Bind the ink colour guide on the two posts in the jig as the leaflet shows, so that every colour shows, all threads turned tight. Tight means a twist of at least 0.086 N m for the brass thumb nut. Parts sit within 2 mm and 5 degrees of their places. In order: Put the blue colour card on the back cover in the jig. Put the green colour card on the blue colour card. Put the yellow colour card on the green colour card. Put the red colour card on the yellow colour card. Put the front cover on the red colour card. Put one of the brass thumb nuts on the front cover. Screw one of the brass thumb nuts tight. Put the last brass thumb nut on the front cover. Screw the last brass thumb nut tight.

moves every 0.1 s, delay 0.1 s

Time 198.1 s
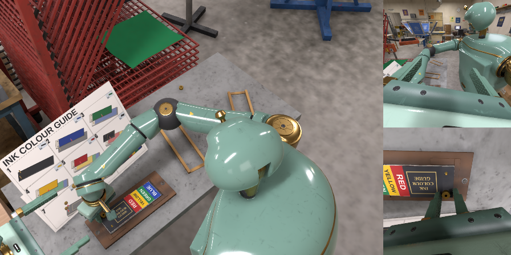C553 R431793379500600500450500413025e484715424 L439690336574508567564523427110e439727256

R500499498500493500500
R500499499500498500500
hold
hold
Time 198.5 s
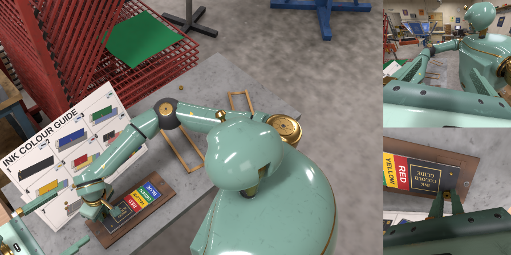C553 R431793379501600500460500408017e484715424 L439690336574508567564523427110e439727256

R500499498500513501500
R500499498500527500500e500506501
R500500498499540500500
R499500499499549500500
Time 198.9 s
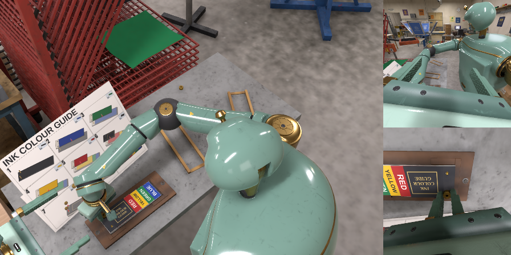C553 R431793379501600501439501421017e484715424 L439690336574508567564523427110e439727256

R499500498499554500500
R499500498500554501500
R499500498500554501500
R499500498499555501500
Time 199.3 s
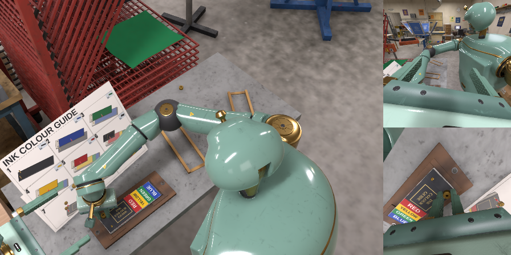C553 R431793379501600501401501487017e484717425 L439690336574508567564523427110e439727256

R499500498499554501500
R499500498499554501500
R498500498499555500500
R498500498499555500500e501511501
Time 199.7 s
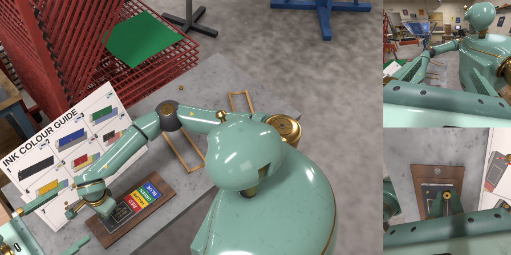C553 R432793379501600500421500562017e485719426 L439690336574508567564523427110e439727256

R498500499500554501500
R498500499500554501500
R498500499500555501500
R498501499500555501500
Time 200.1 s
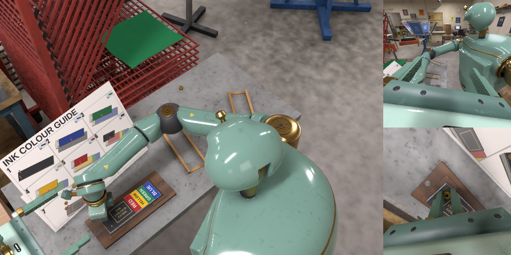C553 R432793379501600500489500599017e485723426 L439690336574508567564523427110e439727256

R499501499499554501500
R499501500499554501500
R499500500500554500500
R499501500500555500500e502513498
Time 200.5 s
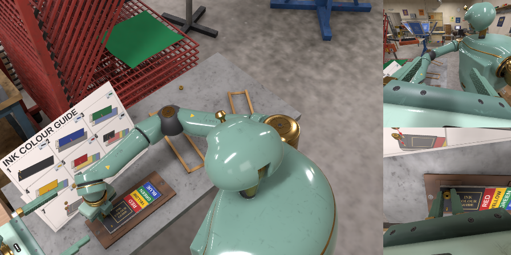C553 R431793379500600500563500578017e486726427 L439690336574508567564523427110e439727256

R499501500500555500500
R499501500499555500500
R500501500499554500500
R500501500500555500500
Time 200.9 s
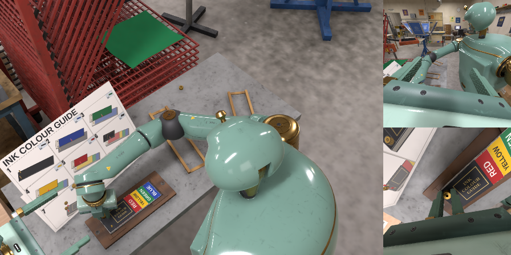C553 R431793379500600500600500509017e486730426 L439690336574508567564523427110e439727256

R500501500500555500500
R500501500500554500500
R500501500500545500500
R500501500500534500510
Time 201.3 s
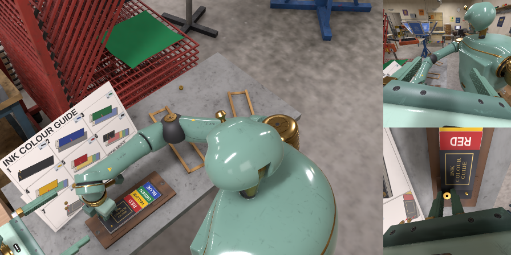C553 R431793379500600500578500437017e487734426 L439690336574508567564523427110e439727256

R500501500500520500500
R501501500500509500500
R501500500
hold
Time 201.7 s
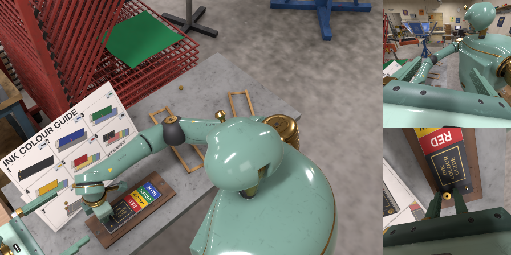C553 R431793379500600500560500420027e487736425 L438690336574508567564523427110e439727256

hold
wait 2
R501500500500488500500
R500499500500474500500
R500499500500461500500
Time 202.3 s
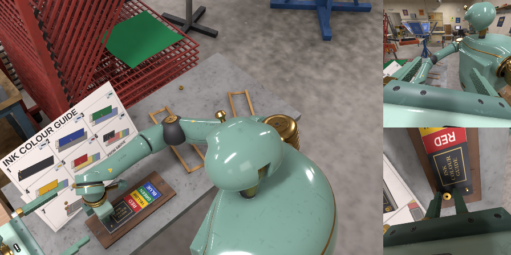C553 R431793379500600500569500428027e487736425 L439690336574508567564523427110e439727256

R500499500500451500500
R500499500500447500500e499493502
R500499500500447500500
R500499500499446500500
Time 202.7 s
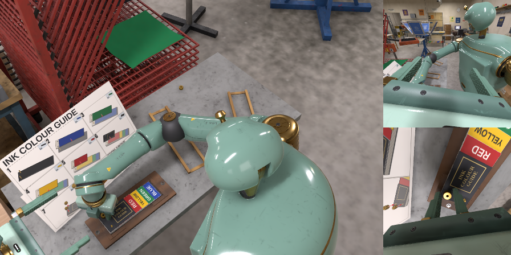C553 R431793379500600500600500491027e487732426 L439690336574508567564523427110e439727256

R500499500499445501500
R501499500500446501500
R501499499500446500500
R500499499500446500500
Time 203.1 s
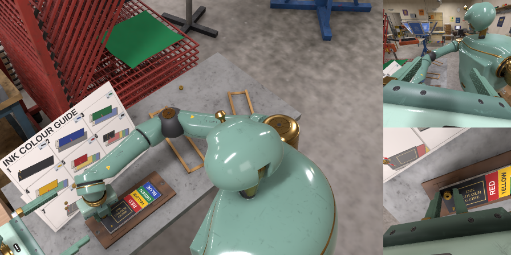C553 R431793379500600500576500566027e486728427 L439690336574508567564523427110e439727256

R500499500500446500500
R501499500500446500500
R500499500500446501500
R500499500500446501500
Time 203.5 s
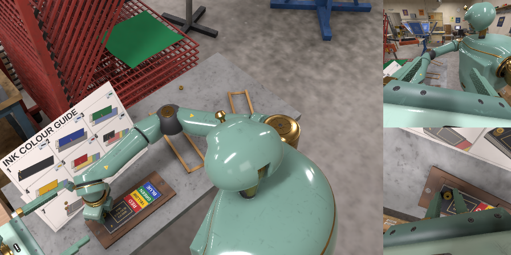C553 R431793379500600500504500600027e485724426 L439690336574508567564523427110e439727256

R500499500500446500500
R500499500500446500500
R500499500500447500500
R501499500500445500500
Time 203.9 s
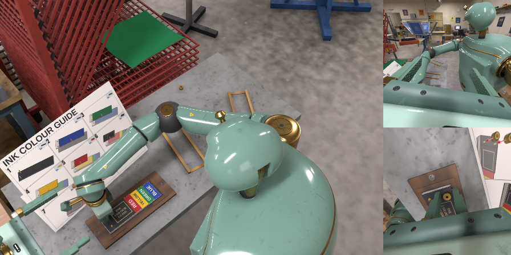C553 R431793379500600500431500573027e485721426 L438690336574508567564523427110e439727256

R501499499500446500500
R501499499500447500500e500498499
R500499500500446500500
R500500501500446500500
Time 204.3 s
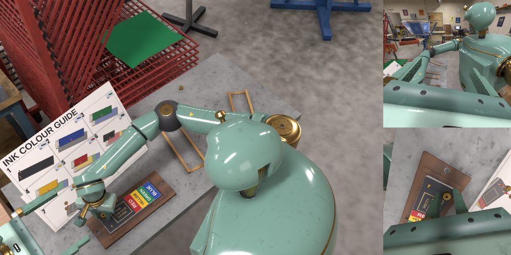C553 R431793379500600500400500500027e484718425 L439690336574508567564523427110e439727256

R500499500500446501500
R501499500500446500500
R501499500500448500500
R500499500500456500500
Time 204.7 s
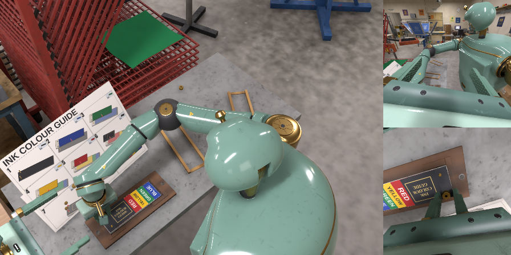C553 R431793379500600500430500428027e484716424 L439690336574508567564523427110e439727256

R500500500500467500473
R500500500500481500500
hold
R500499498500499500500
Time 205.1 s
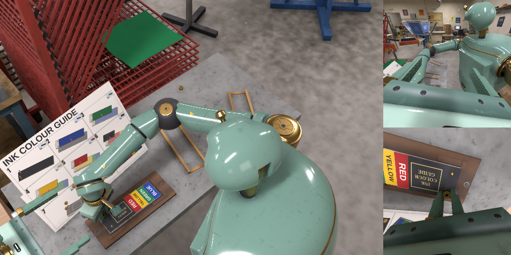C553 R431793379500600500465500406017e484715424 L439690336574508567564523427110e439727256

hold
hold
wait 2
R500499498500513501500
R500499498500527501500
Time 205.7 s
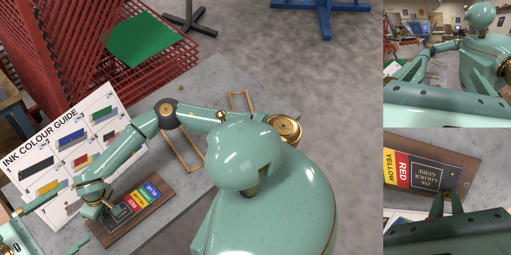C553 R431793379501600500466500406017e484715424 L439690336574508567564523427110e439727256

R500499498499540500500
R500499498499550500500
R500499498499555500500
R500499498499556500500e501508503
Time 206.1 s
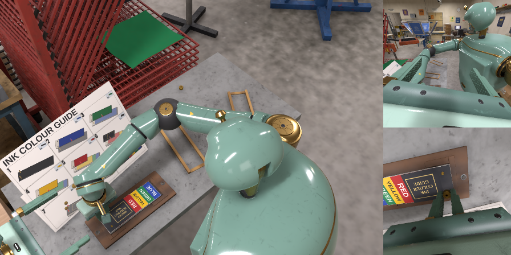C553 R431793380501600500422501437017e484716424 L439690336574508567564523427110e439727256

R500499497499556500500
R499499497499557501500
R499499497500555501500
R499499497500555501500
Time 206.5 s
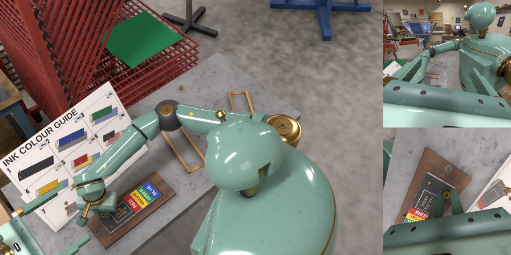C553 R432793380501600500401501515017e484718425 L439690336574508567564523427110e439727256

R499500498499556501500
R498500498499556501500
R498500498499557501500
R498500498500556501500e502511501
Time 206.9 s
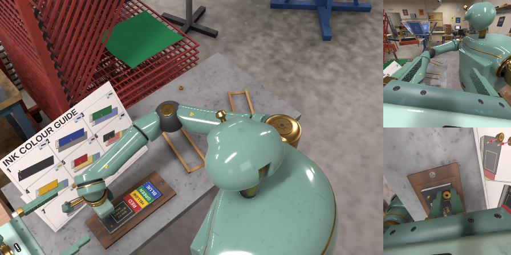C553 R432793379501600500442500581017e485721426 L439690336574508567564523427110e439727256

R498500499500556501500
R498500499499556501500
R498500499499556501500
R498500500499555500500
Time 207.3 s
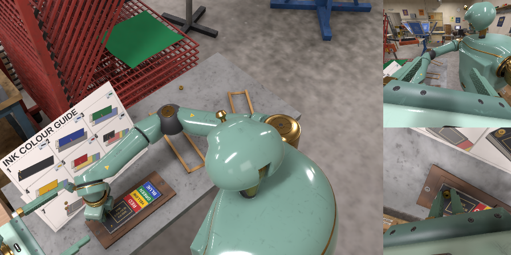C553 R432793379500600500521500598017e485724426 L439690336574508567564523427110e439727256

R498500500499556500500
R498500500500557501500
R499500500500555501500
R499500501500556500500
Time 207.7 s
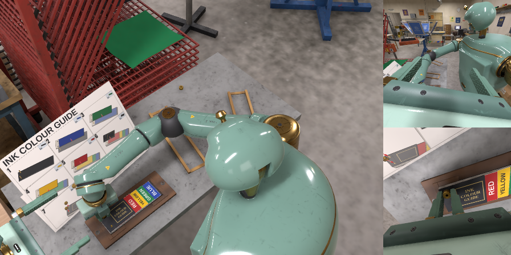C553 R431793379500600500585500552017e486728426 L439690336574508567564523427110e439727255

R499501501500557500500e502514498
R500501501500556500500
R500501501500556500500
R500501501500554500500
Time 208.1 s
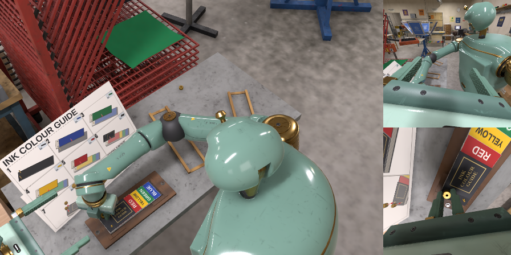C553 R431793379500600500596500474017e487733426 L439690336574508567564523427110e439727256

R501501501500546500500
R501501500500535500510
R501501500500521500500
R501500500500509500500
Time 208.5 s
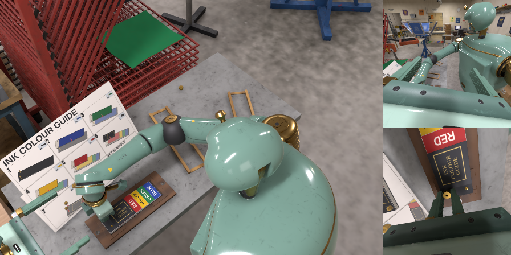C553 R431793379500600500560500420027e488736425 L438690336574508567564523427110e439727256

hold
hold
hold
R500500500500488500500
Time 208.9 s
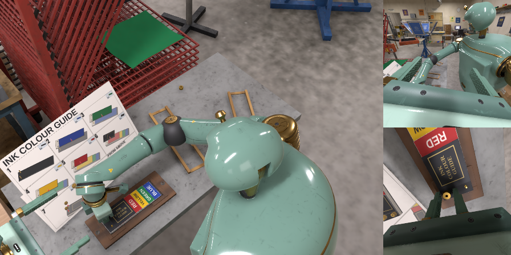C553 R431793379500600500554500416027e488737425 L439690336574508567564523427110e439727256

R500500500500473500500
R500499500500460500500
R500499500500451500500
R500499500500446500500
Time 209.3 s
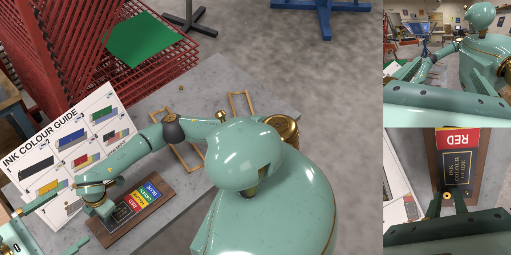C553 R431793379500600500585500448027e487735425 L439690336574508567564523427110e439727256

R500499500500446500500
R501499500500445500500
R501499500500445500500
R500499500500446500500e499494501
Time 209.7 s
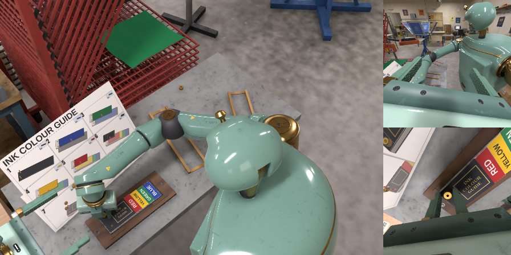C553 R431793379500600500599500516027e486730426 L439690336574508567564523427110e439727256

R500498500500446500500
R500499500500445500500
R500499500499445501500
R501499500500445500500
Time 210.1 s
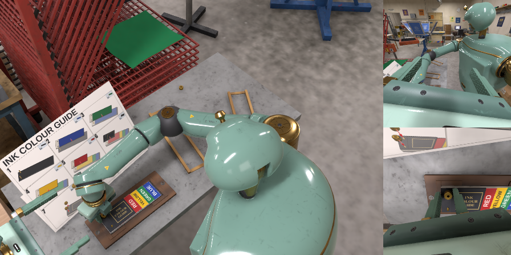C553 R431793379500600500547500588027e485726426 L438690336574508567564523427110e439727256

R501499500500445500500
R500499499500445500500
R500499500500446500500
R500499500500445500500
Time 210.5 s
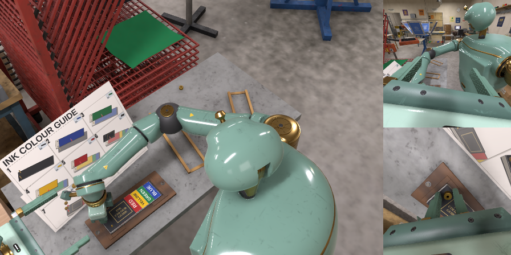C553 R431793379500600500467500595027e485722426 L438690336574508567564523427110e439727256

R500499499500445500500
R501499500500446500500
R501499500500445500500
R500499500500445500500
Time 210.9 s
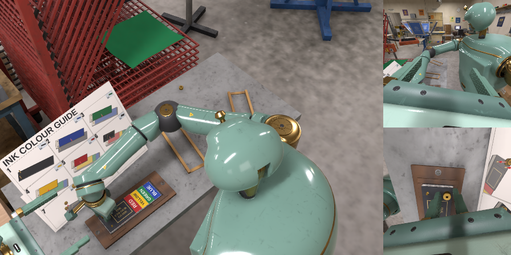C553 R431793379500600500409500541027e484719425 L438690336574508567564523427110e439727256

R500499500500445500500
R501499500500446500500
R500499500500446500500
R500500500500446500500
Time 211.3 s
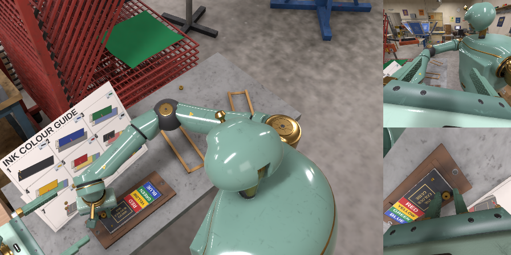C553 R431793379500600500408500461027e484716424 L438690336574508567564523427110e439727256

R501500500500448500500
R501499500500456500500
R500499500500466500473
R500499500500481500500
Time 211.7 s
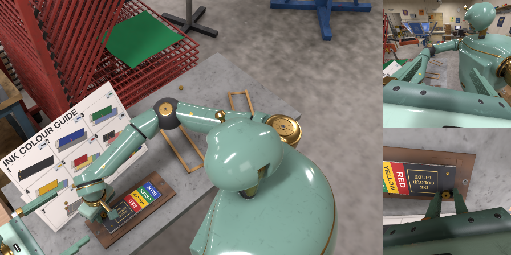C553 R431793379500600500455500411026e484714424 L439690336574508567564523427110e439727256

R500499498500492500500
hold
hold
R500500499499513500500e501505502
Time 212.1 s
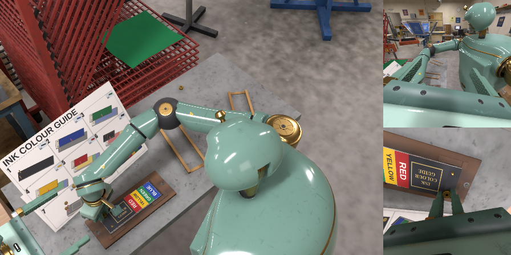C553 R431793379501600500466501406017e484714423 L439690336574508567564523427110e439727256

R500500499499527500500
R500500499500540501500
R500500498500550500500
R500500498499554500500
